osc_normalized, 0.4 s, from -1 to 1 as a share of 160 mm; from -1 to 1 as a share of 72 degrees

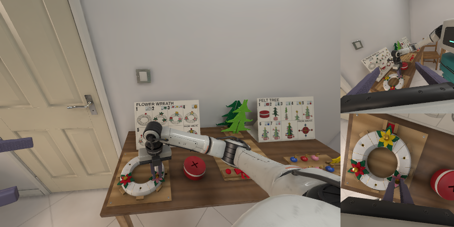R 459 -204 830, 0 0 -100, -39 -92 0, 17. L 437 97 1164, 3 -96 -28, -100 -2 -3, 128. Base. Head -36 30. Camera 143 -53 1365, 70 -51 -50, -59 -81 0

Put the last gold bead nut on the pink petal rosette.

[0.000, 0.000, 0.000, 0.000, 0.000, -0.625, 0.83, 0.000, 0.000, 0.000, 0.000, 0.000, 0.000, -1.00, 0.000, 0.000, 0.000, 0.000, 0.000]
